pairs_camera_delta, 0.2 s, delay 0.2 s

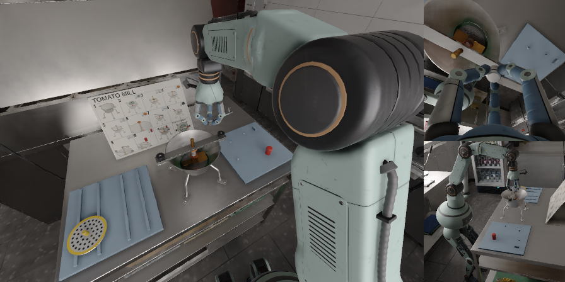R -8 -77 587, 0 70 71, 87 -35 34, 18, tips 0 -17 146, 14 7 145, -16 10 146. Base. Camera 632, 0 -70 -71

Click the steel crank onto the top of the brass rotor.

position x=-51 y=+23 z=-55 rotation rx=-0.3 ry=-0.1 rz=+0.1 grip=-15 thumb thumb_x=+0 thumb_y=+24 thumb_z=-15 index index_x=-28 index_y=-14 index_z=-20 middle middle_x=+30 middle_y=-21 middle_z=-24
